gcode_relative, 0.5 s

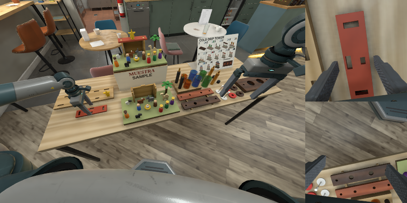R 479 -352 280, 0 0 -100, 0 100 0, 128. L 470 490 35, 1 0 -100, -93 -36 0, 75. Base. Camera 128 8 639, 60 7 -80, 11 -99 0

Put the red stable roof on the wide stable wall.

T1 G91 G1 X0.3 Y0.0 Z-0.1
T2 G91 G1 X-0.4 Y0.0 Z-15.0 A0.2 B0.3 C0.0 S74.9
